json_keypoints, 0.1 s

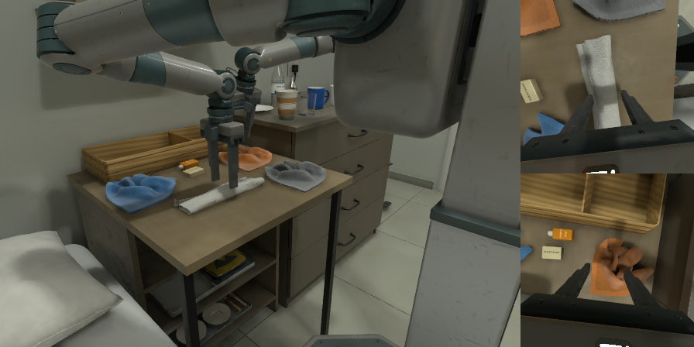R 663 -147 863, 24 0 -97, 0 -100 0, 81. L 483 66 810, -1 0 -100, -100 0 1, 67. Base. Camera -176 597 1160, 65 -67 -37, -72 -70 -1
{"right": {"points": [633.7, -147.3, 979.9, 662.4, -96.9, 863.5, 662.8, -197.6, 863.5]}, "left": {"points": [484.1, 66.1, 930.4, 440.1, 65.9, 810.7, 526.7, 66.2, 810.2]}, "base": [0.0, 0.0, 0.000]}

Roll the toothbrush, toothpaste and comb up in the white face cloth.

{"right": {"points": [633.7, -147.4, 979.8, 662.5, -97.0, 863.3, 662.9, -197.7, 863.4]}, "left": {"points": [483.5, 64.5, 907.5, 440.7, 64.3, 787.5, 526.5, 64.6, 787.6]}, "base": [0.0, -0.2, 0.000]}
